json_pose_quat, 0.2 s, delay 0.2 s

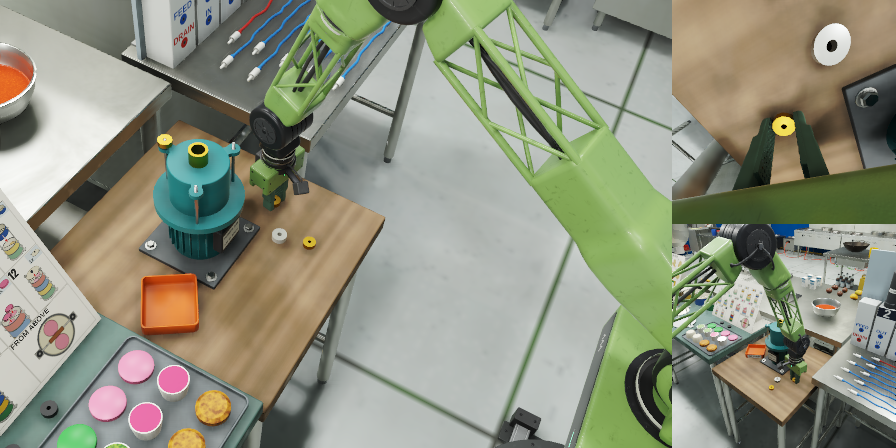R 845 -155 2, 0 0 -100, 20 98 0, 25. Base. Camera 417 723 1190, 19 -59 -78, -88 -45 12
{"arm": {"position": [0.845, -0.155, 0.002], "rotation": [0.002, -0.099, -0.995, 0.000], "gripper": 0.025}, "base": [0.000, 0.000, 0.000]}

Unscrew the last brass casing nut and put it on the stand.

{"arm": {"position": [0.845, -0.155, 0.006], "rotation": [0.003, -0.112, -0.994, 0.000], "gripper": 0.033}}
